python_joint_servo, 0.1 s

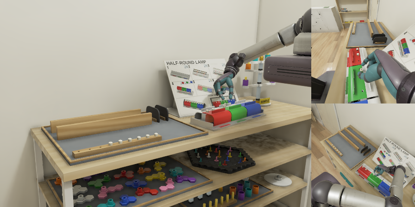R joints 55 89 62 77 -29 72 -59, 465 -29 110, -56 19 -80, 34 94 -1, 11, tips 15 29 124, 15 66 126, 7 44 75, -10 40 66, -22 39 60. Torso joints 771. Base. Camera -446 967 369, 82 -54 -22, -55 -84 1
arm.servo_j([0.959, 1.557, 1.077, 1.347, -0.509, 1.251, -1.032])
arm.gripper.move(0.011)
arm.move_thumb(0.015, 0.029, 0.124)
arm.move_index(0.015, 0.066, 0.126)
arm.move_middle(0.007, 0.044, 0.075)
arm.move_ring(-0.010, 0.040, 0.066)
arm.move_little(-0.022, 0.039, 0.060)
torso.move(0.771)
base.move(0.000, 0.000, 0.000)

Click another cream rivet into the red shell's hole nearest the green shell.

arm.servo_j([0.865, 1.629, 1.058, 1.216, -0.487, 1.367, -1.065])
arm.move_middle(0.006, 0.044, 0.075)
